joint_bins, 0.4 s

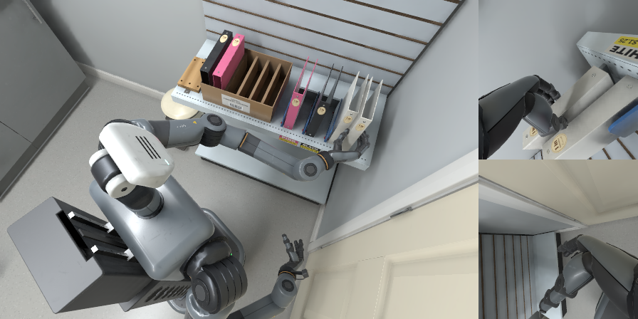R joints -41 13 9 96 -92 40 -140, 351 -281 608, 60 78 -17, 38 -47 -80, 96, tips 17 -13 122, 29 106 123, 6 107 125, -18 107 121. L joints 63 2 -76 57 -40 -55 12, 697 -178 920, 92 38 11, -39 92 6, 30, tips 16 -25 123, 26 -71 124, 6 -71 124, -15 -70 121. Torso joints 545. Base. Camera 89 -254 1752, 28 30 -91, 73 -68 0

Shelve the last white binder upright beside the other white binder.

128 128 128 128 128 128 128 255 128 128 128 128 128 128 128 128 128 128 128 128 125 124 123 117 121 130 139 40 127 128 128 128 127 128 128 129 127 128 128 128 128 128 128 128
